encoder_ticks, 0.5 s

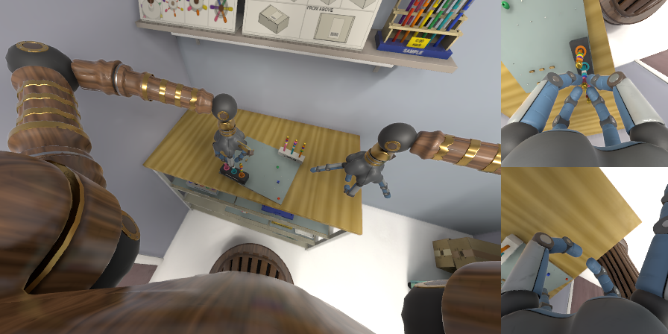R joints 71 95 -107 132 82 -73 -106, 494 -321 991, 0 0 -100, -98 22 0, 18, tips 0 -19 163, 146 0 157, 0 19 163, -146 0 158. L joints 50 98 -107 129 85 -72 94, 519 180 998, 0 1 -100, -97 -26 0, 18, tips 0 19 179, 18 0 179, 0 -19 179, -18 0 178. Torso joints 389. Base. Camera 105 12 1619, 53 11 -84, 19 -98 0
2852,3133,830,3550,2986,1212,843,18,0,-19,163,146,0,157,0,19,163,-146,0,158,2612,3162,828,3517,3013,1229,3120,18,0,19,179,18,0,179,0,-19,179,-18,0,178,389,0,0,2048

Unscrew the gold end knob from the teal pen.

2852,3133,830,3550,2986,1212,843,18,0,-19,163,146,0,157,0,19,163,-145,0,158,2606,3182,816,3520,3017,1249,2514,17,0,18,179,18,0,179,0,-18,179,-18,0,178,388,0,0,2048
